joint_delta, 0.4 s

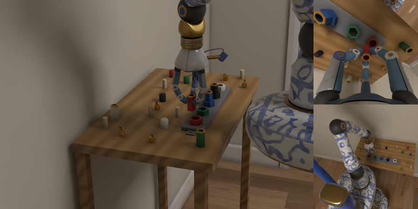R joints -50 24 -53 132 32 36 -118, 392 14 80, 2 -1 -100, -2 100 -1, 16, tips 0 -15 146, 15 9 146, -14 8 146. Torso joints 510. Base. Camera -12 1306 625, 34 -86 -38, -93 -35 -3

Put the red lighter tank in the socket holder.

R472486505533505477526485t500516492i481487487m520488488 B500500500
